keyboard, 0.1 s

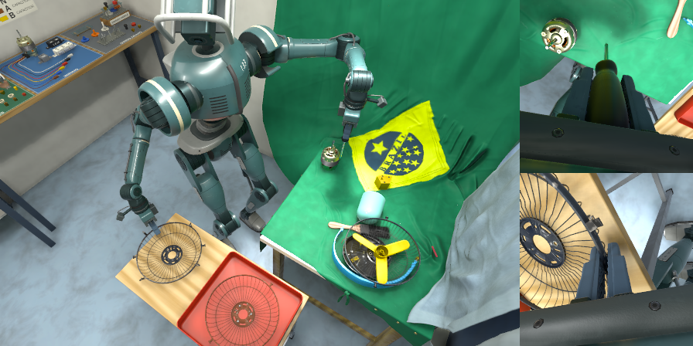R -467 1132 604, 26 92 -31, -57 40 72, 6. L 279 773 787, -1 100 -1, -31 -1 -95, 29. Base. Camera 1820, -3 78 62, 100 4 0

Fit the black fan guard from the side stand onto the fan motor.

R> r5 x5 L> x29
